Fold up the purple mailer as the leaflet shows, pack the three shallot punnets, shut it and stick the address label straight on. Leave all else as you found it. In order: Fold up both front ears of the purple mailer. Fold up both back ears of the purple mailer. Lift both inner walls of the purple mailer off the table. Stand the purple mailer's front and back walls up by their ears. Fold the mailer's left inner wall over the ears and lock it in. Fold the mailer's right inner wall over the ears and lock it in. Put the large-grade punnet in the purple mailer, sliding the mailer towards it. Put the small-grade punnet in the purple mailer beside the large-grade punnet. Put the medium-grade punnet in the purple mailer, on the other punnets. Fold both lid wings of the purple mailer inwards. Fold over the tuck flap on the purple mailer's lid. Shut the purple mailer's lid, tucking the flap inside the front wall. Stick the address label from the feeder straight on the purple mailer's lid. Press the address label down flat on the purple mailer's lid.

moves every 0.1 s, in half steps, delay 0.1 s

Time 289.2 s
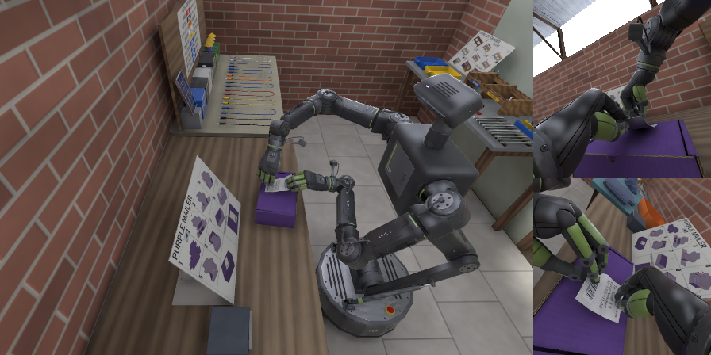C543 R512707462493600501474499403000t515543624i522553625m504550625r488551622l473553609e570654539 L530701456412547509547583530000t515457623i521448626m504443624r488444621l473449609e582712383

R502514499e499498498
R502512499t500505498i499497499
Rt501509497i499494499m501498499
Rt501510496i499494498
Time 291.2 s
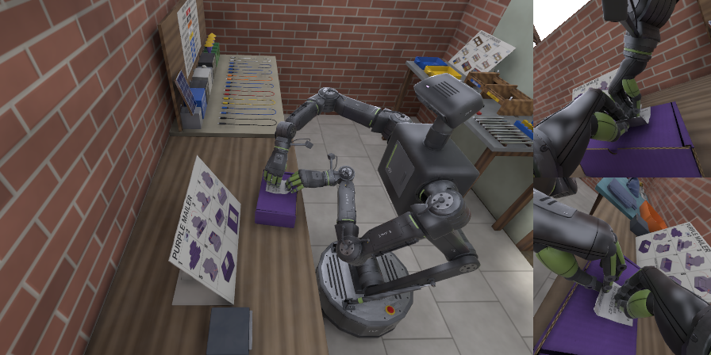C543 R518708461493600500475498403000t514543624i521551625m504550625r488551622l473553609e572653542 L530705456429570507569567528000t515458623i520449625m504444624r487443621l473449609e583712386

Lt500501500i500499500m500499500r500499500l500499500
Lt500503500i500496500m500497500r500496500l500496500
Lt500505500i500492501m500495500r500496500l500495500
Lt499509500i500489500m500493500r500493500l500488500
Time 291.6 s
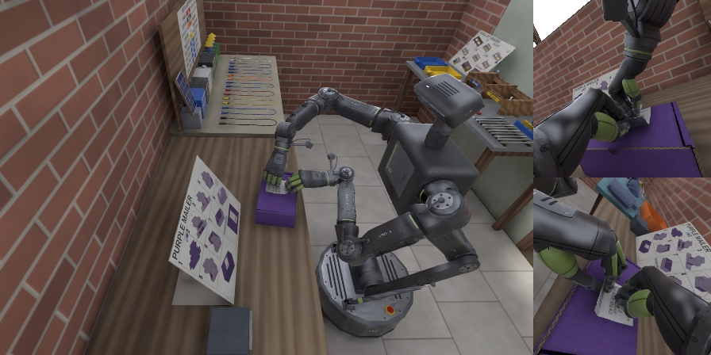C543 R518708461493600500475498403000t514543623i521551625m504550625r488551622l473553609e572653542 L530705456429570507568567528004t516461624i520444626m504440624r487440621l473445609e583712386

Lt499509500i500493499m500498500r500496500l500491500
Lt500508500r500499500
Lm500501501l500497500
hold
